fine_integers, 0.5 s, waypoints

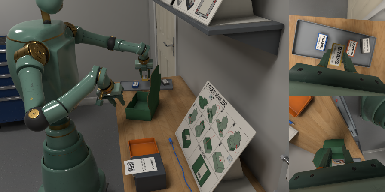R 415 -212 158, 25 45 -86, -97 17 -20, 33. L 502 305 89, -1 35 -94, 100 2 0, 39. Base. Camera 641 -1318 735, -8 89 -44, 100 7 -5
41455,-21222,15785,-17396,19567,2350,3289,50185,30507,8853,-20067,-20483,-3563,3887,0,0,0

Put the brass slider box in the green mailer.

41462,-21230,15784,-17396,19567,2350,3289,51520,22582,10047,-26669,-12817,-4700,0,2,14,1
